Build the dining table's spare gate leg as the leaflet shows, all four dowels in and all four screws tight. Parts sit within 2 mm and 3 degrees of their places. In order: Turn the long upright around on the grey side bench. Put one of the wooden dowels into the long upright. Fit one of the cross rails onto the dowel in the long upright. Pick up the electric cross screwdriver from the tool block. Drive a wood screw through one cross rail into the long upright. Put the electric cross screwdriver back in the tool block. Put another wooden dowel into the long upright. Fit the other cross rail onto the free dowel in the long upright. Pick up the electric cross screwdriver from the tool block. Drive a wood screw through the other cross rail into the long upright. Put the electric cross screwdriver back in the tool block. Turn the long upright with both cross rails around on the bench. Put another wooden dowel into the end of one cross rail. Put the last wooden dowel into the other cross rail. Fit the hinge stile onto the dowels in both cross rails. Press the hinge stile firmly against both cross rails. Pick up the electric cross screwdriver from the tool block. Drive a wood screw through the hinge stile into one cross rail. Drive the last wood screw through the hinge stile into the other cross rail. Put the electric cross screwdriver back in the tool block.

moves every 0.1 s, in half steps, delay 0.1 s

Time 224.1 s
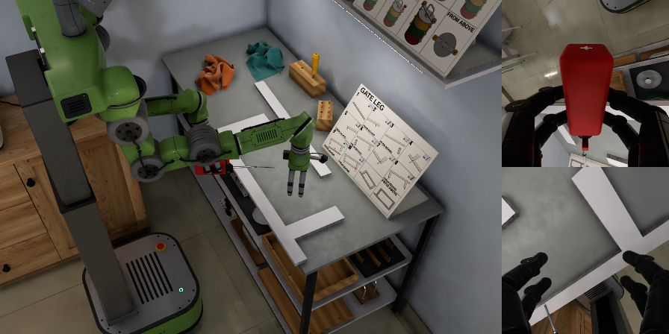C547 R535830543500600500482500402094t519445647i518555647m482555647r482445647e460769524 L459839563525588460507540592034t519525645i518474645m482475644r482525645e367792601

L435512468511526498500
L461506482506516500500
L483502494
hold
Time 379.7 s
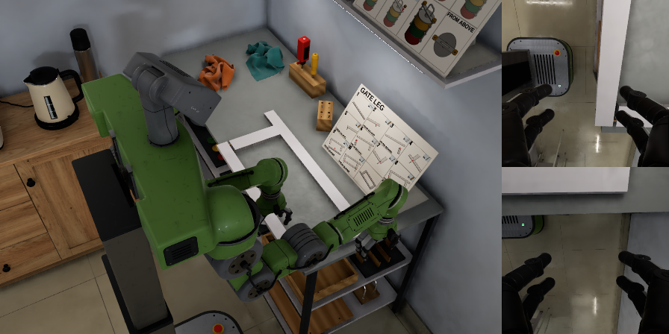C547 R593840482500600500589500545084t518450646i518550647m482550647r482450646e528778441 L510840505500600500590500544084t519551646i518450646m482450646r482550646e435793499

hold
hold
hold
R491502505500514500500t500495500i500505500m500505500r500495500 L506502489499486499500t500497500i500501500m500501500r500499500
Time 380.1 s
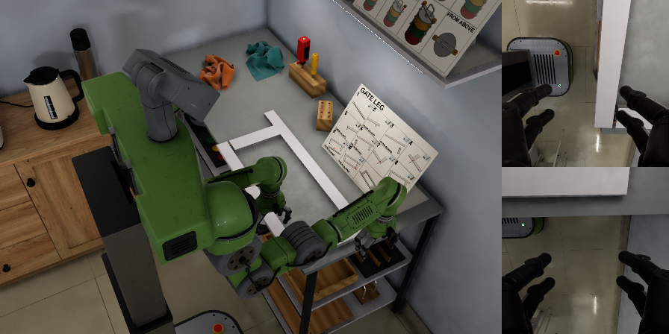C547 R593840483500600500589500545084t518450646i518550647m482550647r482450646e528778440 L510840506500600500590500544084t519551646i518450646m482450646r482550646e435793499

R482504516500530500500i500506500 L512506483496472498500t500483499i500521499m500521499r500479499
R475508526500544500500 L516510477494458500500t500496500i500503500m500503500r500497500
R472508532500554500500i500502500m500502500 L517512471493448498500t500491500i500514499m500515499r500485499
R469510534501560499500 L515514467492442497500t500506500i500493500m500493500r500506500
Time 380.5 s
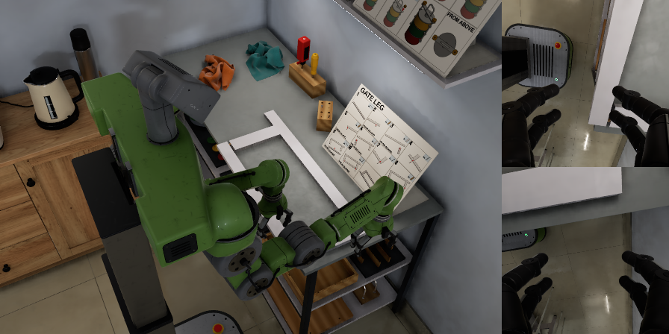C547 R589842486500600500597500523094t518445646i518555647m482554647r482445646e526777442 L513842502500600497577502563066t519541646i518460647m482460646r482541646e437792499

R468512533501560499500 L511516465490438498500t500504500i500495500
R466512531500562500500 L508516465490438501500
R468512533500562500500 L508514465490438501500
R468512533500562500500 L508514465490440501500
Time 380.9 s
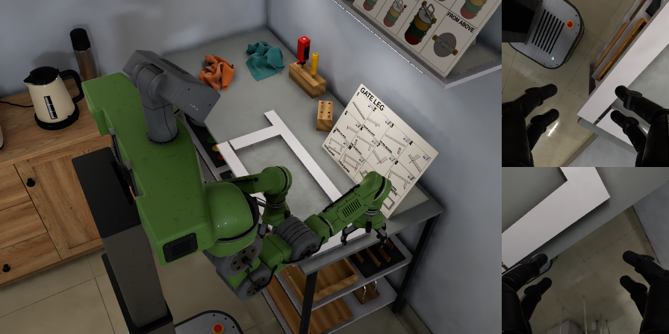C547 R583844493500600499598500478095t518445646i518555647m482555647r482445646e523777445 L516845494503600492542506590074t519545646i518455646m482455646r482544646e437791499

R466512534501562499500 L511516465490440501500
R466512534501562499500 L513516464489438502500
R466512531501560501500 L512514466488440505500
R468510530501560501500e490500512 L512512466488442505500
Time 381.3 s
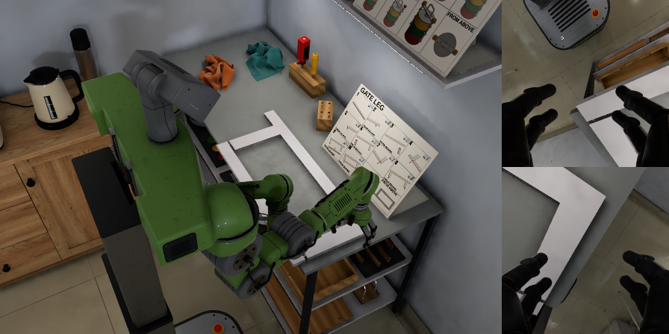C547 R576847501500600500578499438095t518445646i518555647m482555647r482445646e520775448 L519849487506599486499514599074t519546646i518455646m482455646r482545646e438791499

R468510527501558499500 L512512466490444504500
R472510523501550499500 L509512472490452504500
R478506518500538500500 L506508480491464503500
R487504509500520500500 L502506487496480501500
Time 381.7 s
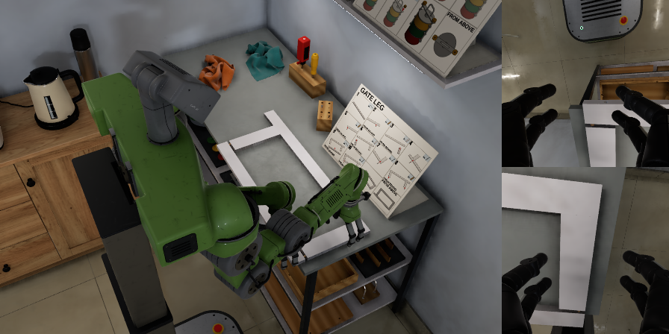C547 R570850506500600500549500413095t518445646i518555647m482555647r482445646e518775450 L521851481508598482462520590074t519546646i518455646m482455646r482545646e439791499

L500502494
hold
hold
R497510500t500504500i500498500m500498500r500503500 L497504500t500497500i500503500m500503500r500497500
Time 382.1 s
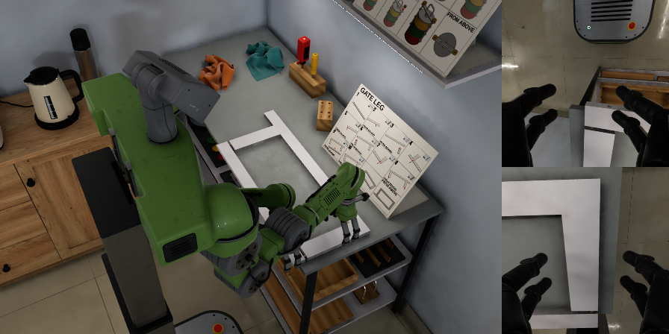C547 R569850507501600500544500410095t518445646i518555647m482555647r482445646e518775450 L522852480509598481457521588074t519546646i518455646m482455646r482545646e439791499

R497524503t500506500i500495500m500496500r500505500 L496510501t500494500i500505500m500506500r500495500
R497536503m500496500r500505500 L496516501i500505500r500495500
R497542503501500501500i500495500m500496500r500504500 L496518501t500495500i500505500m500505500r500495500
R497544503t500511500i500481499m500481499r500520499 L496520501t500495500i500505500m500505500r500495500
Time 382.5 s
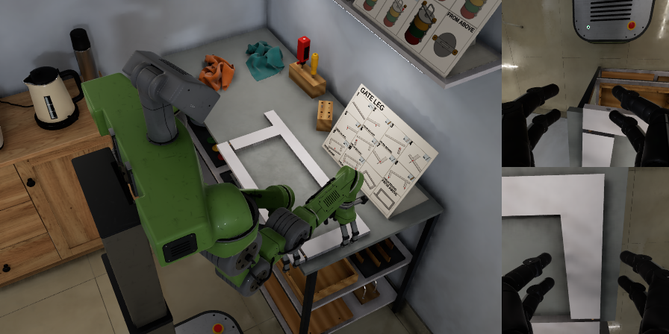C547 R569857508500600500544500410084t518451646i518551647m482551647r482450646e519777452 L521855480509598481457521588064t519540646i518460646m482460646r482540646e439792499

R499540501500500500500t500498500i500498500m500499500r500501500 L496522501t500495500i500505500m500505500r500495500
R497532500t500505500i500490500m500489500r500510500 L497522500t500495500i500505500m500505500r500495500
R496522498t500496500i500498500m500498500r500502500 L497520500t500495500i500505500m500505500r500495500
R499510499t500504500i500490500m500490500r500510500 L500516500t500495500i500505500m500505500r500495500
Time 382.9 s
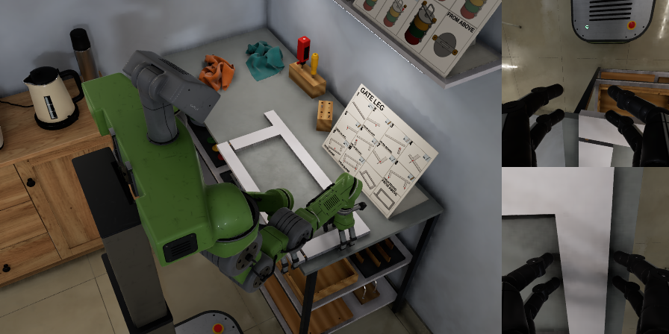C547 R569864508499600500544500410070t518455647i518540647m482540647r482460646e520779453 L521860481509598481457521588052t519533646i518465647m482466646r482534646e439793499

Rt500508500i500495500m500495500r500505500 L500516500t500495500i500505500m500505500r500495500
Rt500512500i500495500m500495500r500505500 L500516500t500495500i500505500m500504500r500495500
Rt500511500i500500499m500499500r500499500 L503514500t500495500i500505500m500505500r500495500
Rt500510498i500480496m500480496r500520496 L503510500t500495500i500505500m500504500r500495500
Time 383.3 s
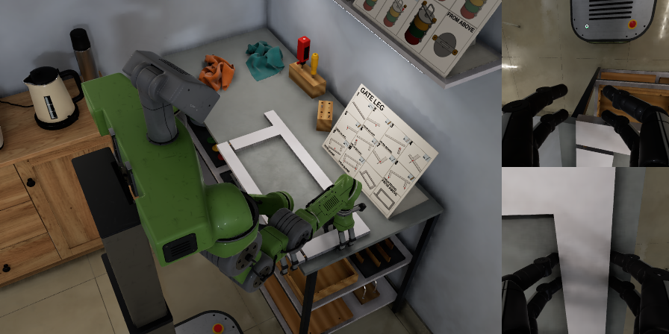C547 R569865508500600500544500410058t518463647i518537647m482537647r482463647e520780453 L521863481509598481457521588040t519527646i518471647m482471646r482529646e439795499

Rt500529490i500453480m500453480r500547480 L500508500t500496500i500505500m500504500r500495500
Rt500546478i500436458m500436457r500564458 Lt500496500i500505500m500504500r500496500
Rt500549475i500435453m500435453r500566453 Lt500496500i500505500m500504500r500496500
Rt500548475 Lt500496500i500505500m500504500r500496500
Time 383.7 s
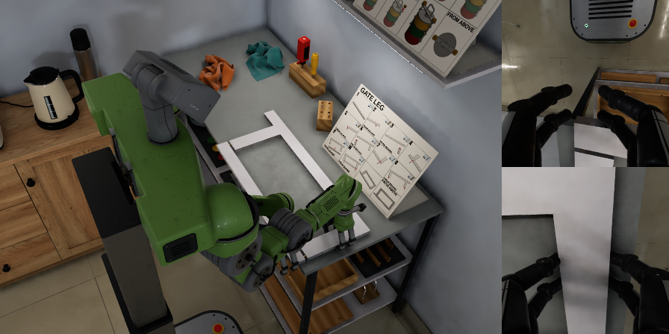C547 R569865508500600500544500410053t518465646i518534646m482534646r482465646e520780453 L522864481509598481457521588029t519522646i518477647m482476646r482523646e439795499

Ri500436454 Lt500496500i500505500m500504500r500496500
L499500499t500496500i500505500m500504500r500496500
Lt500496500i500505500m500504500r500496500
Lt500496500i500505500m500504500r500496500
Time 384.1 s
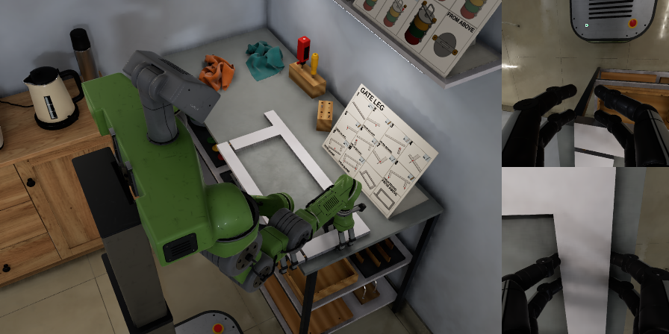C547 R569865508500600500544500410053t518465646i518534646m482534646r482465645e520780453 L522864481509598481457521588018t519517646i518483647m482480646r482519646e439795499

Lt500496500i500505500m500504500r500496500
Lt500496500i500505500m500504500r500496500
Lt500496500i500505500m500504500r500496500
Lt500496500i500505500m500504500r500496500
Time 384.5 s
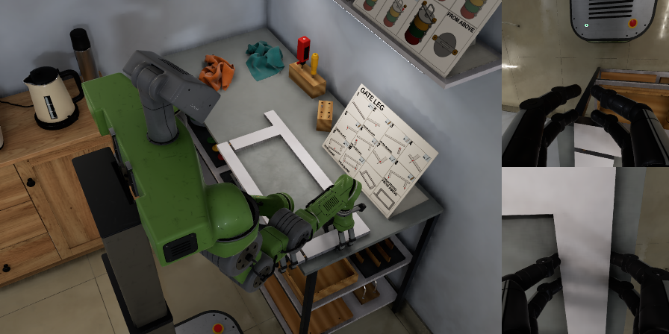C547 R569865508500600500544500410053t518465646i518534646m482534646r482465645e520780453 L522864481509598481457521588009t519512646i518488647m482484646r482515646e439795499

Lt500496500i500505500m500504500r500496500
Lt500496500i500505500m500504500r500496500
Lt500496500i500505500m500504500r500496500
L503498500t500496500m500504500r500495500
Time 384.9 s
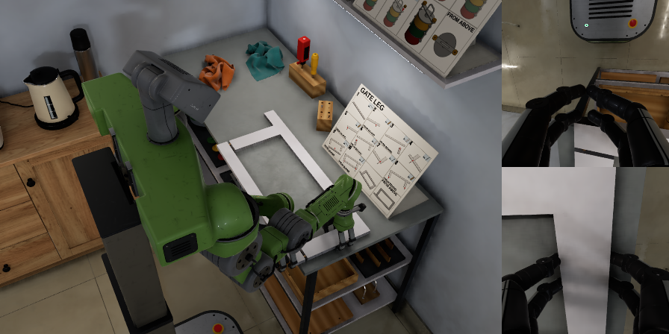C547 R569865508500600500544500410053t518465646i518534646m482534646r482465645e520780453 L522864481509598481457521588000t519507647i518493647m482489646r482510646e439795499

R496496498 L506498503m500504500r500495500
R496498498 L508496503m500504500r500495500
R494498497 L510496505m500504500r500497500
R493500496 L513496505t500493497i500512495m500508496r500491496
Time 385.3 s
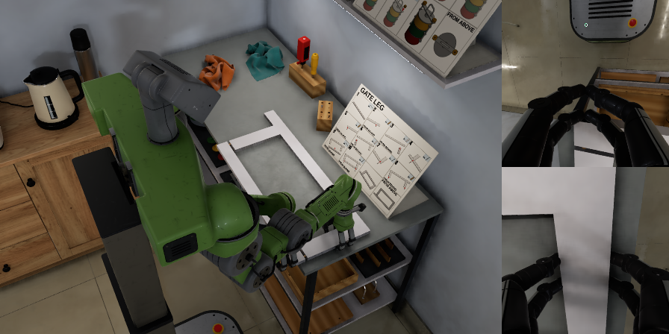C547 R569865509500600500544500410053t518465646i518534646m482534646r482465645e520780453 L523864482508598481457520588000t519506647i518493648m482492647r482507647e441795499

L515496505t500477487i500533479m500530481r500470480
R490502495 L517494506t500463472i500549455m500547458r500453457
R489504494 L520492506t500456458i500554433m500553439r500448437
L520492506i500554433m500552440r500448438
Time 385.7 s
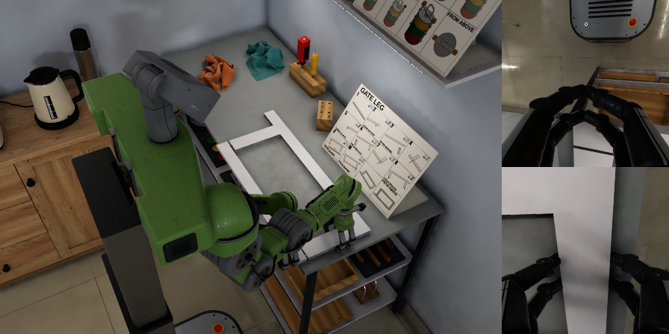C547 R569865509501600500544500410053t518465646i518534646m482534646r482465645e520780453 L524864483508598481457520588000t519503645i518495647m482495645r482503645e442795499

R486504491 Lt500458460r500449439
Lt500459462i500555434m500552441r500449440
hold
Lt499461463
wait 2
R483506491 L515492505t500461463
R482506489
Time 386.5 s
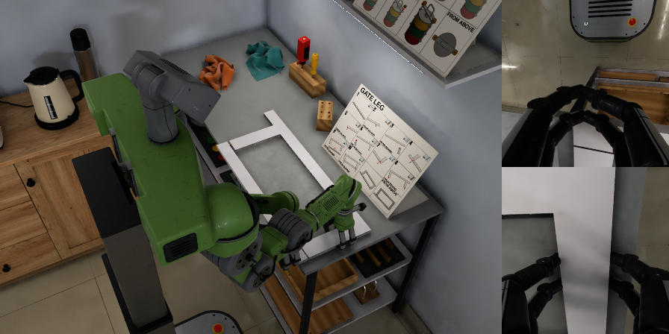C547 R569865509501600501545500410053t518465646i518534646m482534646r482465645e520780453 L525864483508598482456520588000t518501643i518493646m482495645r482503645e443795499

R481506488 L517492506
R479508489 L517492506
R478508488 L520492506
R476510486
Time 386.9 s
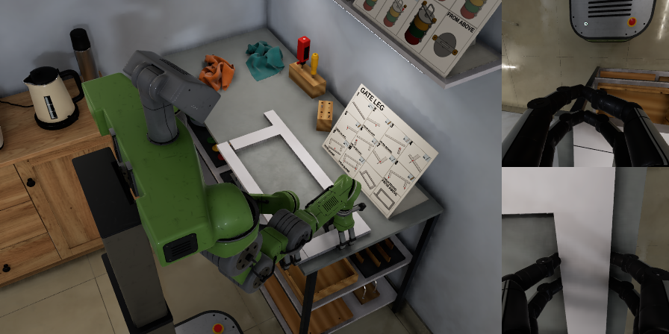C547 R569865509501600501545500410053t519465646i518534646m482534646r482465645e519780453 L525864483507598482456520588000t518501643i518493646m482495645r482503645e444795499

R476510486 L520490506
R475510485 L521490508
R475512485 L522490506
L522490506
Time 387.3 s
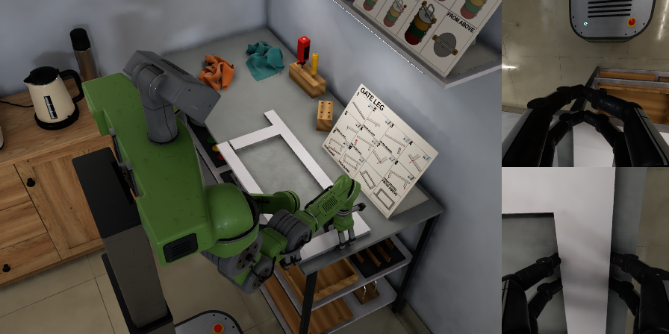C547 R569865509502600501545500410053t519465646i518534646m482534646r482465645e519780452 L525864483507598482456520588000t518501643i518493646m482495645r482503645e444795499

hold
hold
R475512485
hold
hold
hold
R472514485 L524490508
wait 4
R475512485 L521492505
R478510488 L518492505
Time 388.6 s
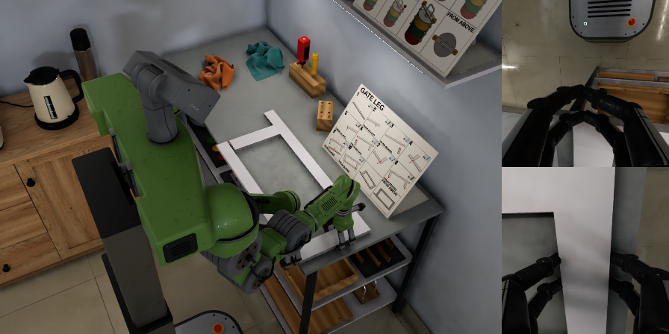C547 R569865509502600501544500410053t519465646i518534646m482534645r482465645e519780452 L525864483507598482456519588000t518501643i518493646m482495645r482503645e444795499

R482508489 L514494503
R485504492 L510496502
R489502494 L503496500
R492498497 L497496497
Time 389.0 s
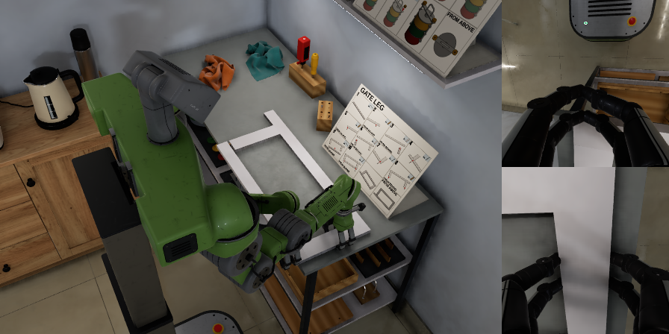C547 R569865509501600500544500410053t519465646i518534646m482534646r482465645e520780453 L525864483508598482456520588000t518501643i518493646m482495645r482503645e443795499

R496496498e501504501 L490496495e500498500
R497494500e503508500 L483490491t501462465i500556436m500551443r500449442e484500501
R500494500 L479474489t501476481i500544461m500539466r500461466
Rt500538484i500445470m500445470r500555471 L481456491t500510500i500512491m500504495r500496494
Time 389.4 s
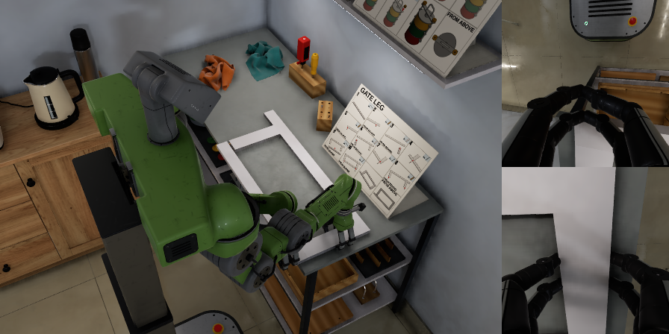C547 R569865509500600500544500410052t518465646i518534645m482534646r482465645e520781453 L523863482509598482457520588000t519501644i518493646m482495645r482503645e439795499

Rt500514497i500478495m500478495r500522495 L489434494t499542503i500466500m500462502r500540502
Rt500499500i500500501m500500501r500500501 L493422496t499543502i500456501m500458502r500544502
Rt500499500i500501500m500501500r500499500 L497424497
R499494499t500499500i500501500m500501500r500499500 L499440499
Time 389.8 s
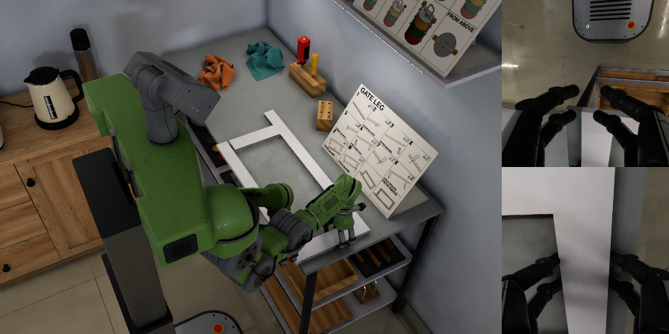C547 R569865509500600500544500410057t518463646i518535646m482536647r482463646e520781453 L521849481510598482457521588060t518541647i518465647m482463647r482537647e438789499

R497478497t500499500i500501499m500501499r500499499 L499466499
R494458497t500495500i500505500m500505500r500496500 L499488499i500498500
R490438495t500488500i500512500m500512500r500489500
R488426492t500491500m500511500
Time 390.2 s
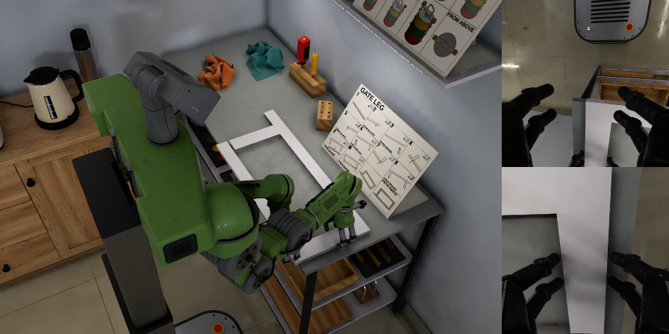C547 R568859509500600500544500410063t518460646i518539646m482539646r482461646e518779452 L521843481509598481457521588080t518548646i518452646m482453646r482548646e438788499

R486418491i500507500m500507500r500493500
R483420491
R483430491e489480491 Le503498500
R486446491
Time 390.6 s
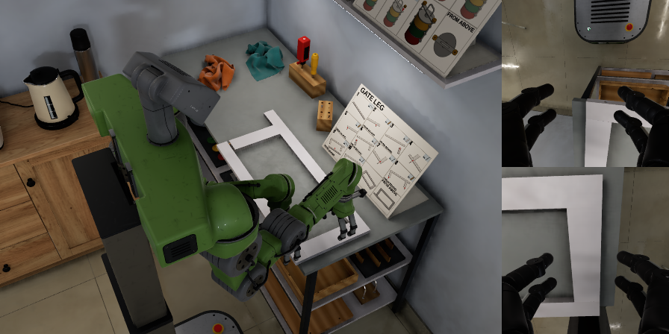C547 R566844508501600501544500410080t518452646i518548646m482548646r482452646e515774449 L521843481509598481457521588080t518548646i518452646m482453646r482548646e439788499

R492470494
hold
hold
hold
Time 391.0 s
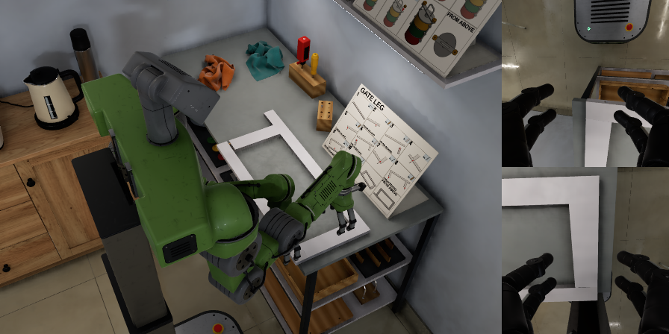C547 R564837507500600500544500410080t518452646i518548646m482548647r482452646e514772448 L521843481509598481457521588080t518548646i518452646m482453646r482548646e439788499

hold
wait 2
R499500499
hold
R499500499
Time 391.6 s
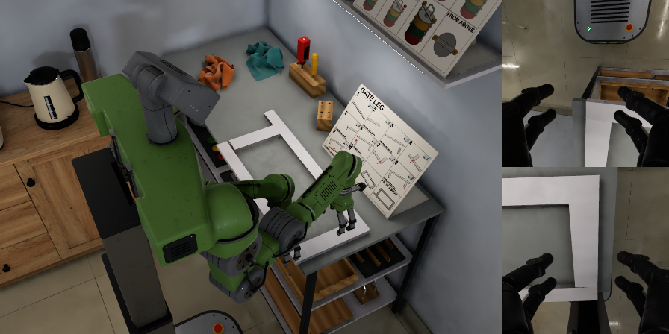C547 R564837507500600500544500410080t518452646i518548646m482548647r482452646e514772448 L521843481509598481457521588080t518548646i518452646m482453646r482548646e438788499

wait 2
B500502500
B500506500
B500513500
B501520500
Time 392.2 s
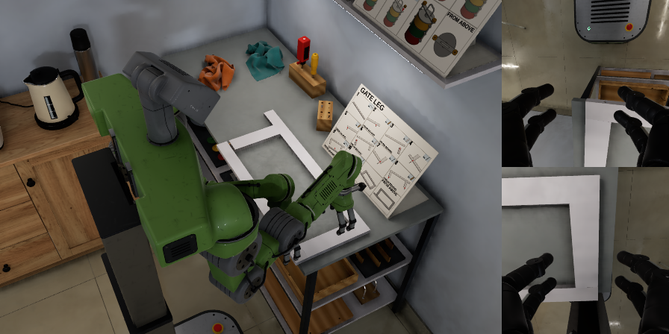C547 R564837508500600500544500410080t518452646i518548646m482548647r482452646e513772450 L520843482509598482457520588080t518548646i518452646m482453646r482548646e437788501

B501527500
B501533500
B501539500
R496498501 B501544500
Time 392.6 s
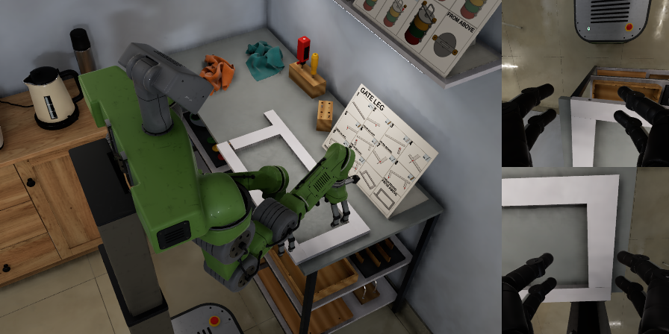C547 R559837519500600500544500410080t518452646i518548646m482548647r482452646e508772462 L515843493509598482457520588080t518548646i518452646m482453646r482548646e432788513

B501550500
B502554500
B502558501
B502562501
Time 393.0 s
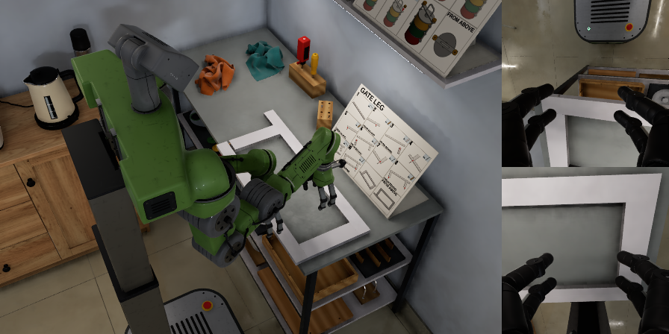C547 R551837535500600500544500410080t518452646i518548646m482548647r482452646e501772477 L507843509509598482457520588080t518548646i518452646m482453646r482548646e425788528

B502565500
B502567500
B502569500
B502569500
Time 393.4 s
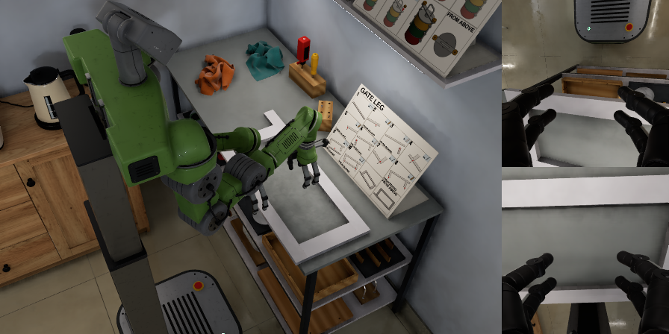C547 R539837560500600500544500410080t518452646i518548646m482548647r482452646e489772501 L496843534509598482457520588080t518548646i518452646m482453646r482548646e413788552

B502569500
B502568500
B502568500
B502565500
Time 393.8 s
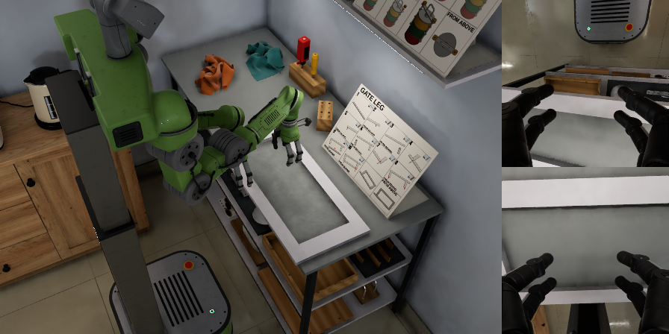C547 R525837589500600500544500410080t518452646i518548646m482548647r482452646e474772534 L481843564509598481457521588080t518548646i518452646m482453646r482548646e398788584

B501562501
B501559501
B502555500
B502550500
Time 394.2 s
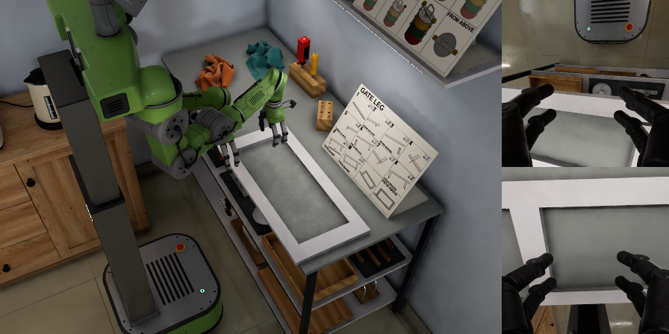C547 R513837613500600500544500410080t518452646i518548646m482548647r482452646e463772556 L470843587509598481457521588080t518548646i518452646m482453646r482548646e387788607

L500500497500500500500 B501545500
B501540500
L499498496 B501534500
B501527500
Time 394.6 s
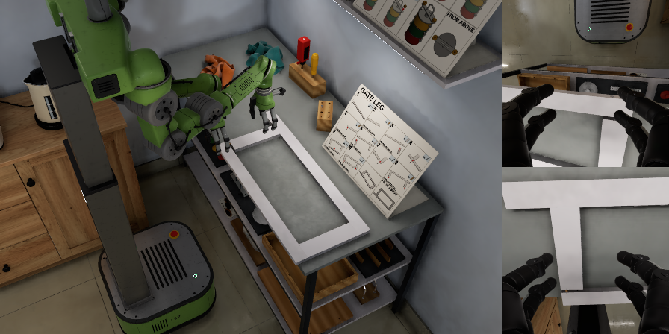C547 R506837630500600500544500410080t518452646i518548646m482548647r482452646e455772572 L462843604509598481457521588080t518548646i518452646m482453646r482548646e379788622

B500520500
B500513500
B500507500
hold
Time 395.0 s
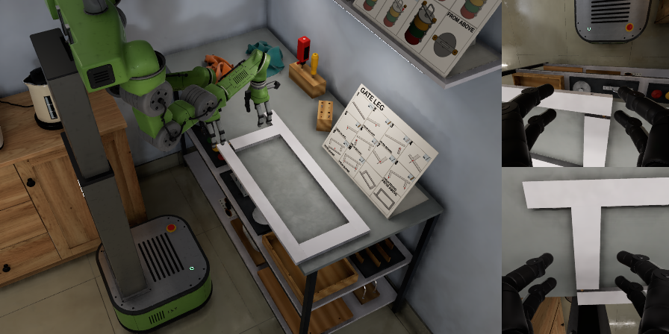C547 R502837636500600500544500410080t518452646i518548646m482548647r482452646e453772577 L459843610509598481457521588080t518548646i518452646m482453646r482548646e377788628

hold
hold
hold
hold
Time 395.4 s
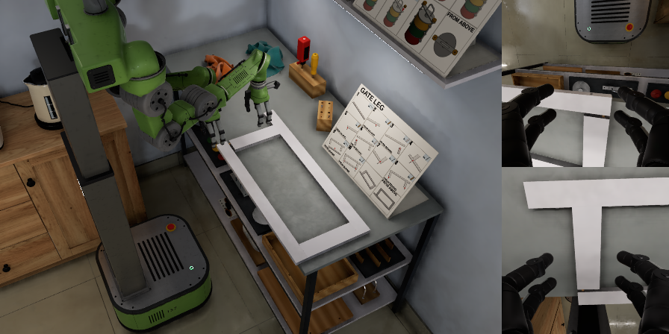C547 R502837636500600500544500410080t518452646i518548646m482548647r482452646e452772577 L459843610509598481457521588080t518548646i518452646m482453646r482548646e376788628

R515548502t500497500i500503500m500503500r500497500 L488534522t500498500i500502500m500502500r500498500
R531590501t500492500i500508500m500508500r500492500 L477564540t500491500i500512500m500512500r500488500
R526572498m500507500 L483552532t500498500i500502500m500502500r500498500
R511526498r500495500 L494518511
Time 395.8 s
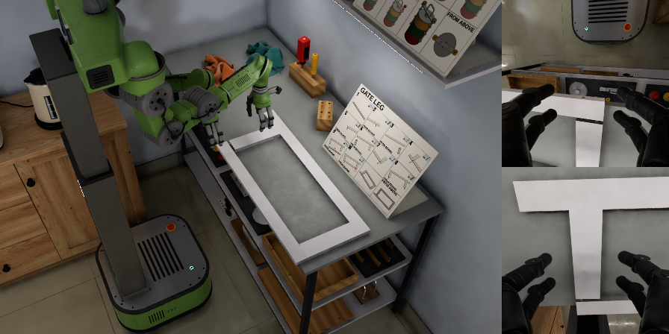C547 R506849636499600499544500410089t518447646i518552646m482553647r482447646e456776580 L456851616509598481457521588069t518543646i518458646m482458646r482542646e373791628

hold
hold
hold
hold
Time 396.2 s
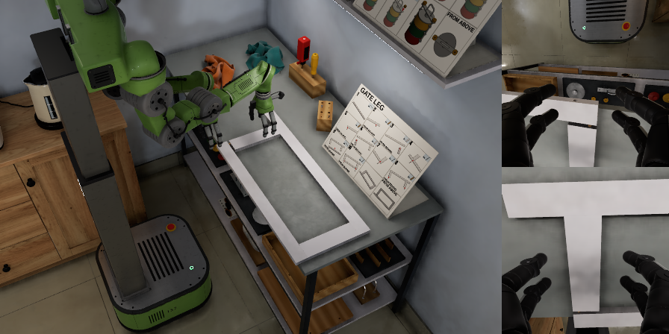C547 R507850636500600500544500410095t518445646i518555646m482555647r482445646e456776579 L456852616509598481457521588074t518545646i518455646m482455646r482545646e373791628

R499512501t500506500i500494500m500495500r500506500 L500506500t500495500i500505500m500505500r500495500
R497526500 L497512500
R494538500m500495500 L496516498t500495500i500505500m500505500r500495500
R494542500500500497500t500506501i500491501m500491501r500509501 L494518497t500495500i500505500m500505500r500495500
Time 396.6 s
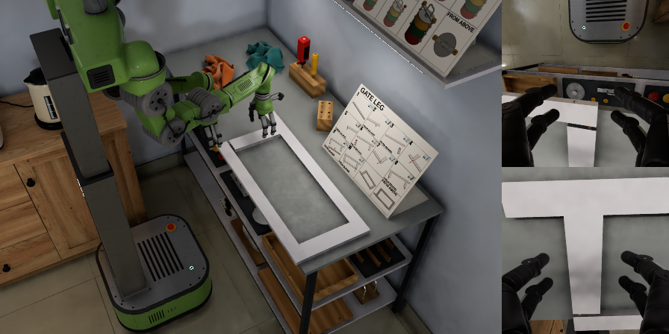C547 R507853636500600500544500410087t518449646i518551646m482552647r482448646e456777580 L456853616509598481457521588068t518542646i518458646m482458646r482542646e373791628

R494544497t500524498i500466496m500466496r500534496 L493522496t500495500i500505500m500505500r500495500
R496540498501500499500t500500501i500501500m500500499r500499500 L494522497t500495500i500505500m500505500r500495500
R499532499t500493500i500509500m500508500r500491500 L494520497t500495500i500505500m500505500r500495500
R499524499t500501500i500500501m500500501r500499501 L496520498t500496500i500505500m500505500r500495500
